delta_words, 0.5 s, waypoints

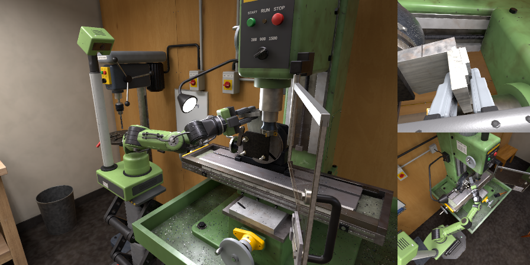R 189 198 842, 92 -22 33, -27 -95 13, 24. Camera 695, -1 30 95, 100 2 0

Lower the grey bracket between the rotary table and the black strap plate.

R right 3 down 33 near 2 tipnear 3 tipright 6 close 5
